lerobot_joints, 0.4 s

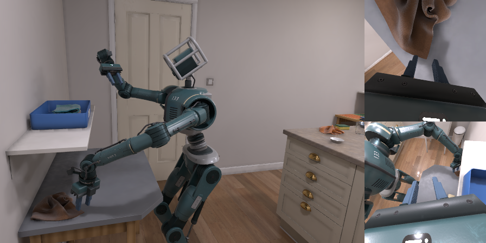R joints 94 27 -44 81 126 -103 -37, 412 -59 1294, -27 70 -67, 93 37 2, 37. L joints 82 38 -111 62 103 -51 -30, 596 282 803, 18 -16 -97, -77 -64 -3, 37. Torso joints 401. Base. Camera 532 1320 1426, -33 -91 -24, -94 33 4
{"right_j1.pos": 94.4, "right_j2.pos": 26.7, "right_j3.pos": -44.3, "right_j4.pos": 80.6, "right_j5.pos": 125.6, "right_j6.pos": -102.8, "right_j7.pos": -37.1, "right_grip.pos": 34, "left_j1.pos": 82.0, "left_j2.pos": 37.8, "left_j3.pos": -111.3, "left_j4.pos": 61.6, "left_j5.pos": 102.9, "left_j6.pos": -50.9, "left_j7.pos": -30.0, "left_grip.pos": 34, "t1.pos": 401.3, "forward.pos": 0.0, "left.pos": 0.0, "turn_left.pos": 0.0}

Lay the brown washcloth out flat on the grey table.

{"right_j1.pos": 94.4, "right_j2.pos": 26.7, "right_j3.pos": -44.3, "right_j4.pos": 80.6, "right_j5.pos": 125.6, "right_j6.pos": -102.8, "right_j7.pos": -37.1, "right_grip.pos": 34, "left_j1.pos": 78.6, "left_j2.pos": 32.3, "left_j3.pos": -107.1, "left_j4.pos": 48.4, "left_j5.pos": 108.2, "left_j6.pos": -55.0, "left_j7.pos": -39.1, "left_grip.pos": 34, "t1.pos": 401.3, "forward.pos": 0.1, "left.pos": -0.1, "turn_left.pos": 0.0}
